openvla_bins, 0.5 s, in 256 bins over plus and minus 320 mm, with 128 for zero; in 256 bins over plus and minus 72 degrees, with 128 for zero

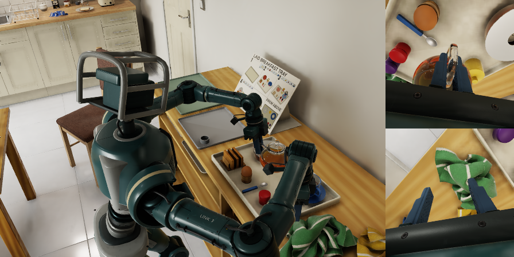R 302 237 1009, 7 83 55, 15 -56 82, 58. L 268 86 1372, 22 88 42, 62 -46 64, 10. Base. Camera 976, -6 -84 -55

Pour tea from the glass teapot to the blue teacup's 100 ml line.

128 128 128 128 128 128 134 128 128 128 128 128 128 1 129 127 128
